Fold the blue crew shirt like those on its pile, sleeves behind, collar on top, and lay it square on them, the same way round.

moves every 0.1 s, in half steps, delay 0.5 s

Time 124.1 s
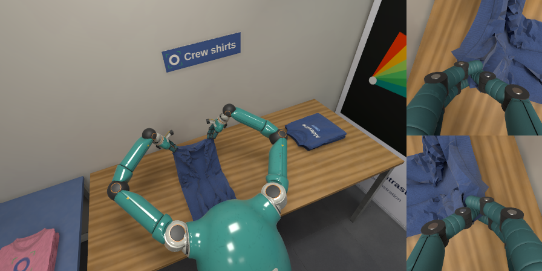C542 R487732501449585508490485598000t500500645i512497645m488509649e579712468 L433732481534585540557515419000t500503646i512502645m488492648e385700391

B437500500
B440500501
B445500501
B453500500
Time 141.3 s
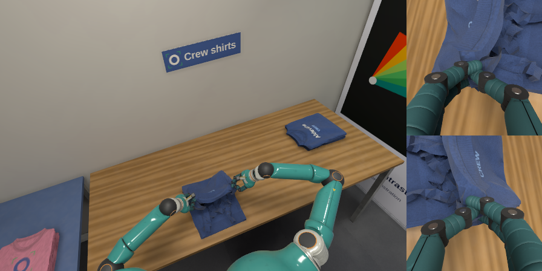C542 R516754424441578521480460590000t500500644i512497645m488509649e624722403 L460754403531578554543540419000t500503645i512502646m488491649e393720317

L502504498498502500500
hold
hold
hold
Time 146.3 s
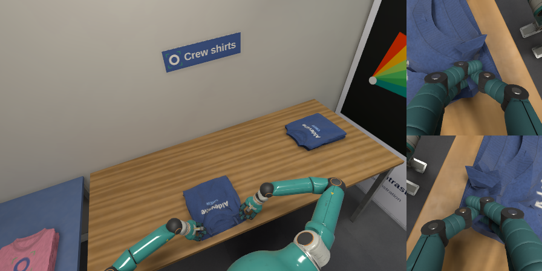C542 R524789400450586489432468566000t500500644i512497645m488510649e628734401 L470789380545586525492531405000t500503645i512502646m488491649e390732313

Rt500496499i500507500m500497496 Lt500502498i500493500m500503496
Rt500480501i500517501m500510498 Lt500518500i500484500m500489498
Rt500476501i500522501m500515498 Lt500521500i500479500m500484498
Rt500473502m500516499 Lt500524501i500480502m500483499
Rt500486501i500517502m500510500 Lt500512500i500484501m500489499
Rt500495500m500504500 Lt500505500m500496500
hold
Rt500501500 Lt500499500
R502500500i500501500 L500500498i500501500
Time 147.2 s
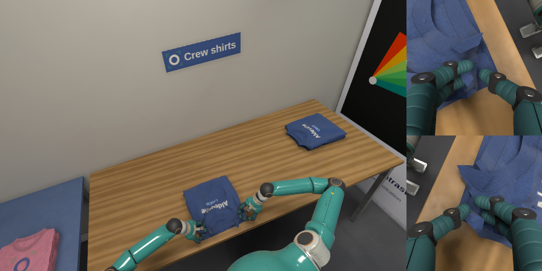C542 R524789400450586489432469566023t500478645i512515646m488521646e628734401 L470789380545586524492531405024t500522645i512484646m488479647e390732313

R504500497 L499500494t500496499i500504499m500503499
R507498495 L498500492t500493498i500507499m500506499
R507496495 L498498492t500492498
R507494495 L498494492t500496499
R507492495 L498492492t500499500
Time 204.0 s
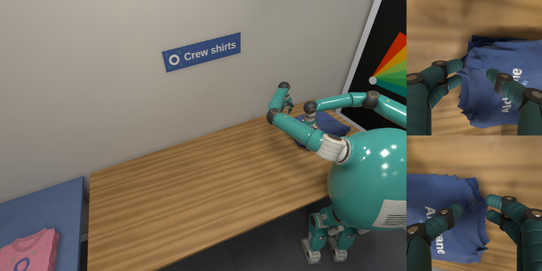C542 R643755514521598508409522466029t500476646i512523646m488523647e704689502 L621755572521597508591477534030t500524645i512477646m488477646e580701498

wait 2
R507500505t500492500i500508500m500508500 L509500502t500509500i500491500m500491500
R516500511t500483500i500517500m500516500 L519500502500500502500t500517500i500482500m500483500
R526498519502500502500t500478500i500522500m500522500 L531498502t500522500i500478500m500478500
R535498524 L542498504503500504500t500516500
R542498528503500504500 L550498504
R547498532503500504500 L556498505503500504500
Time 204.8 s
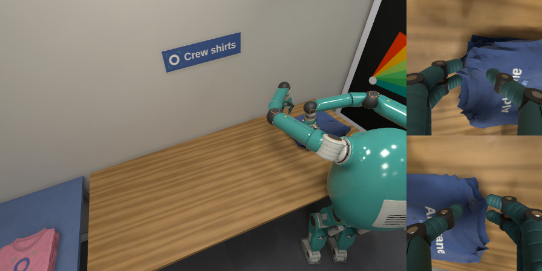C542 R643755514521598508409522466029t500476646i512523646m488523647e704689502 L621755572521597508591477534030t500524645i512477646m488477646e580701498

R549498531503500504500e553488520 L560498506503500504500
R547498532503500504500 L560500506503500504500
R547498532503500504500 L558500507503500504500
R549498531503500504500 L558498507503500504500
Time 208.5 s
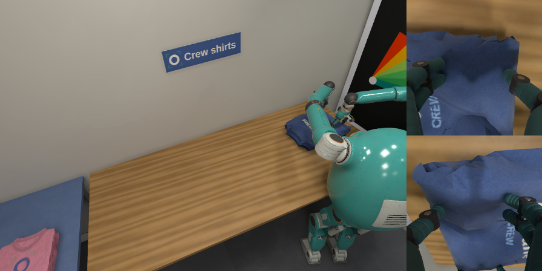C542 R700765542501599516406507466075t500454646i512545647m488546647e769692510 L681765587498597525594493533076t500547646i512454647m488454646e638703513

R500514502i500501500 L500514502
R500512500 L500512500500500500500
hold
R500504500
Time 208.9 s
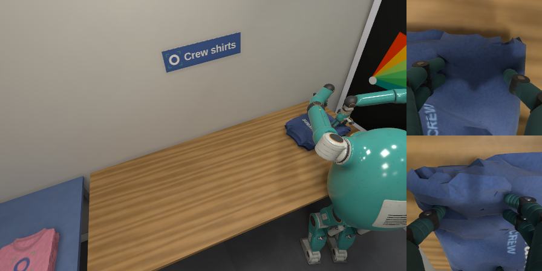C542 R701770542500599515406506466075t500454646i512545647m488546647e769695510 L681770588496597525594495534076t500547646i512454647m488454646e641706512

Rt500498499
Ri500502500
Lm500499501
Lt500501500
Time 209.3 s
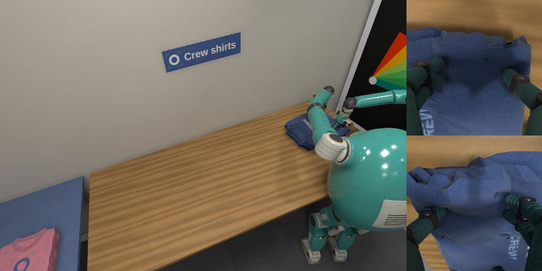C542 R701773542500599515406506466075t500453646i512545646m488546647e769696510 L681773588496596526594495534076t500547646i512454647m488454646e641707512

hold
Rt500499501
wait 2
R500506502 L498508502
R500510502i500502501 L498512502m500499500
R502512500 L500514500
R502512500 L500514500
R500510500498500500500t500499500i500503500 L500514500m500499500
R500510500
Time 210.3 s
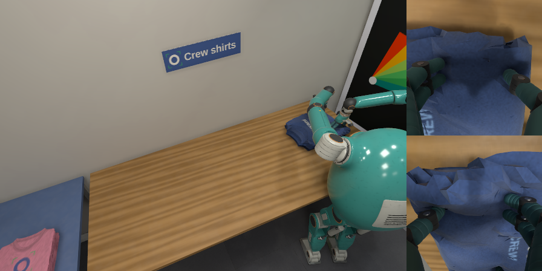C542 R700773542500599515406506466076t500453645i512546646m488546647e769696510 L681773588496596526594495534076t500547645i512454647m488454647e641707512

R502506500 L500510502t500501500
R502502500 L500506502
R500496500 L500500502
R500488500 L500492502
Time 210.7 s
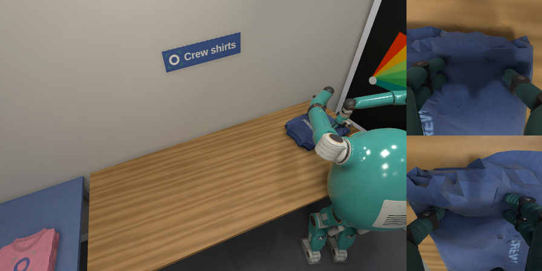C542 R700775542500599516406506465076t500453646i512545647m488546647e769697510 L681774588496596526594495534076t500547645i512454647m488454646e642708512

R500478502 L500482500
R502472502 L500472500
R500466500 L500464502
R500462500i500500499 L500462500
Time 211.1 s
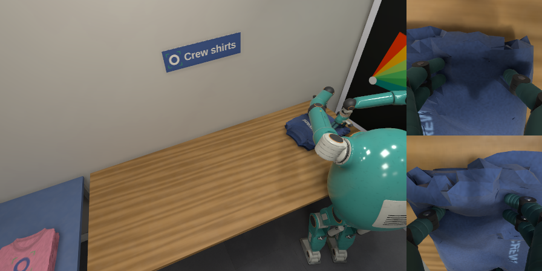C542 R701775542500599515406505465076t500453645i512546647m488546647e769697510 L681774588495596526594495534076t500547645i512454647m488454646e642708512

R500458500502500498500t500501500i500499500 L500460498498500498500t500499500
R498460500i500498500 L499460496497502495500m500501500
R498464500501502496500 L501462494499502494500
R498466502501502496500 L501468494
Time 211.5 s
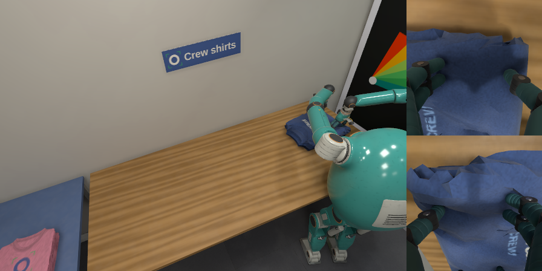C542 R701770542500599515406505465077t500452646i512548647m488546647e769695510 L681770588496596526594495534077t500548645i512454647m488453647e640706512

R498474502 L501474496499500496500
R500482502e496484499 L503482495497500496500
hold
R500498500
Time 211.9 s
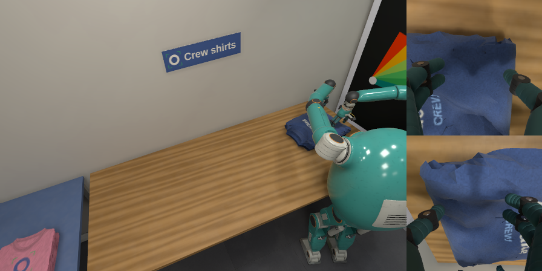C542 R701761542501599516406507466076t500453646i512547647m488546647e770690510 L681761587498597525594493533077t500547645i512454647m488453647e638701513

hold
hold
R500496498t500495500i500505500m500505500 L497490495t500505500i500495500m500496500
R499490496t500487500i500513500m500513500 L493478487498500500500t500513500i500487500m500487500
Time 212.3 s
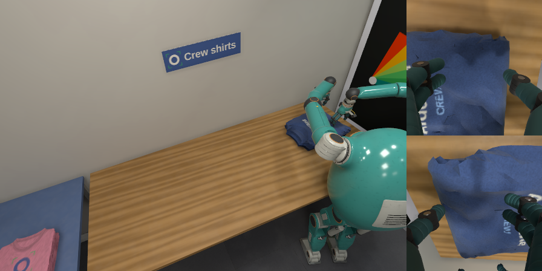C542 R700755542503599516406509466076t500453646i512546647m488546647e769687510 L682756586500597524594491533076t500547645i512454647m488454647e635698513

R498482492t500478500i500521500m500521500 L490464480t500519500i500479500m500479500
R500478488498500500500t500479501i500519501m500519501 L486458472498500500500t500523500i500478500m500477500
R499472486i500514500m500514500 L483454465496500501500t500518500i500484500m500484500
R499470484498500500500i500509499m500509499 L477456458t500509500i500491500m500491500
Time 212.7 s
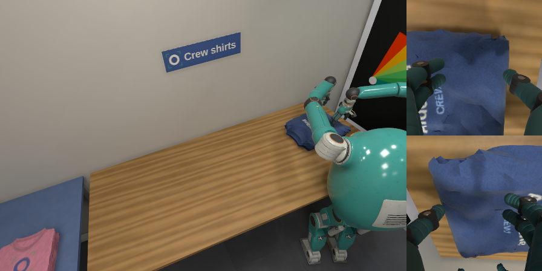C542 R700755542503599516406508466076t500453646i512546647m488546647e769686510 L682756586500597524594491533076t500547645i512454647m488454647e635698513

R498470480t500496499m500505499 L471460455496502503500t500503500i500497500m500497500
R500472480498500500500 L466468452496504501500
R500472480 L465472448494506501500
R502472479496502501500 L461476445494506501500
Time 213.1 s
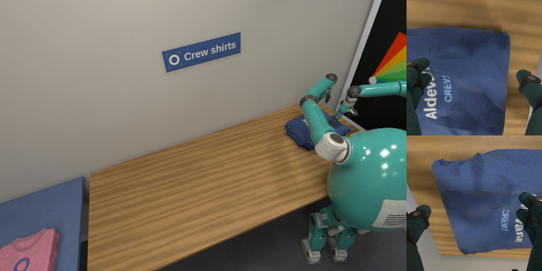C542 R700750540503599516406508466123t500429646i512569647m488569648e769683509 L679746580500597523594492533127t500572646i512429647m488429647e627693514

R504474477496504501500 L458476443496506501500
R503476475498504500500 L454478442496504501500
R503476473498506500500 L452480442494506501500
R505476473496506501500 L450484443494506501500
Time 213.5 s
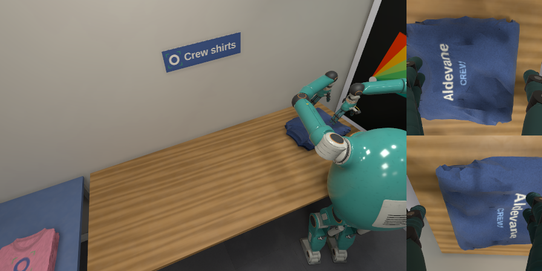C542 R700745536502599515406507466126t500426646i512574647m488574647e770681508 L673740571500598521595493532127t500575646i512426647m488426647e617689513

R505476473496506501500e508480490 L450486443494506501500
R506478470498506500500e510478490 L450488445494504501500
R506480470498506500500 L449488447494506501500
R508484470496506501500 L448492451494506501500
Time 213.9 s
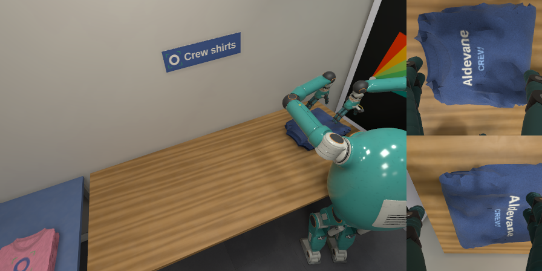C542 R700739531502599513405506469126t500425645i512574647m488574647e772678507 L664734558500598519596495528127t500575646i512426647m488426647e603686509

R509480472496506503500 L448490453496506501500
R509484472498506502500 L446492452494508501500
R510488469498508502500 L444492452495508503500
R511488471498512502500 L444494454495506503500
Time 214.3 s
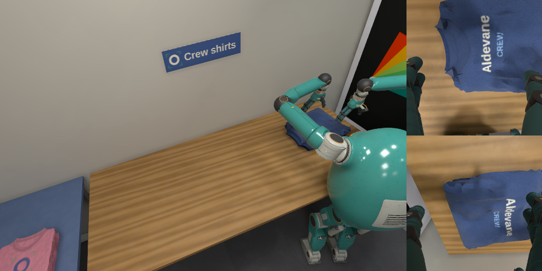C542 R702734524502599511404505473126t500425645i512574647m488574647e774673505 L653731546500599515597496524127t500575646i512426647m488426647e589684503

R509490476498512502500 L449496459494506501500
R508494478498508502500 L455498466496506501500
R507496484498506502500 L465500476496504501500
R504498489498504502500 L477498484
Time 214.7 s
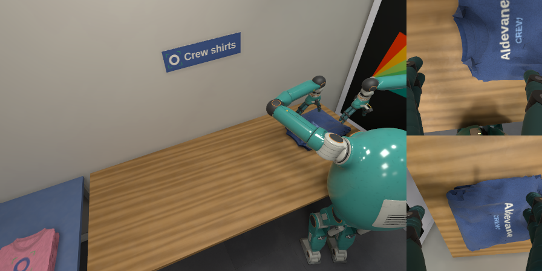C542 R703730518501600510403503477126t500425645i512574647m488574647e777671503 L641729535500599512598498519127t500575646i512426647m488426647e577683495

R501498494 L488500490498502502500
R502500498500502500500
R500500500
hold
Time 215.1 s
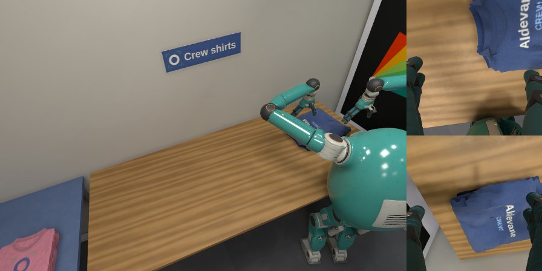C542 R705728513499600509401501485126t500425645i512574647m488574647e780670501 L630729527499600510599499515127t500575646i512426647m488426647e568682485

hold
hold
hold
hold
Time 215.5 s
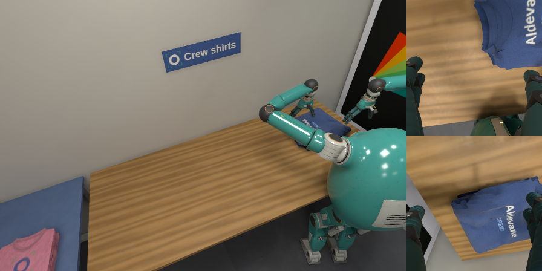C542 R706728512499600509401500487126t500425645i512574647m488574647e781669500 L628728525499600509599500513127t500575646i512426647m488426647e566682483

hold
hold
hold
hold
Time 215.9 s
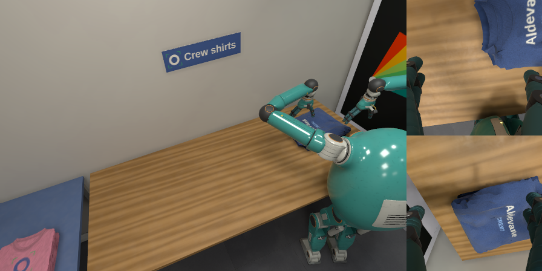C542 R706728512499600509401500487126t500425645i512574647m488574647e781669500 L628728525499600509599500513127t500575646i512426647m488426647e566682483

hold
hold
hold
hold
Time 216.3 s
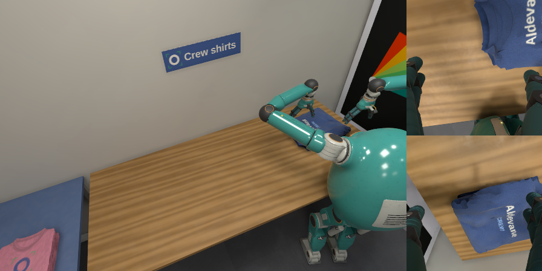C542 R706728512499600509401500487126t500425645i512574647m488574647e781669500 L628728525499600509599500513127t500575646i512426647m488426647e566682483

done
